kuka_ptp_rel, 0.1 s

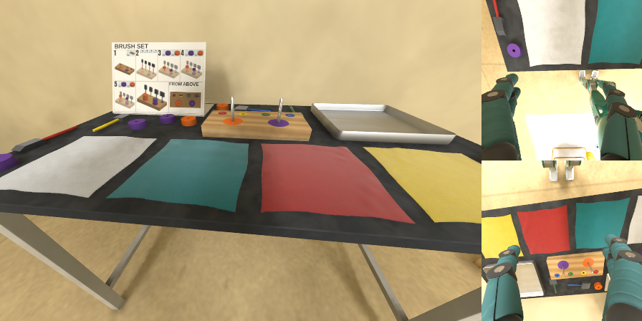R joints 105 36 -56 87 100 -110 -13, 437 -17 320, 1 0 -100, 0 100 0, 126, tips 0 -75 146, 12 74 147, -12 74 147. L joints 52 92 -16 104 -79 111 -60, 377 432 286, 1 0 -100, 0 -100 0, 126, tips 0 75 145, 12 -74 147, -12 -74 147. Torso joints 480. Base. Head 10 34. Camera 195 15 233, 82 14 -56, 17 -99 0

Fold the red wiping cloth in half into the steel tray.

R: PTP_REL {A1 -0.23, A2 -0.61, A3 0.50, A4 -0.79, A5 -0.54, A6 -0.72, A7 -0.32}
L: PTP_REL {A1 0.20, A2 -0.12, A3 -0.06, A4 -0.06, A5 -0.10, A6 0.04, A7 0.04}
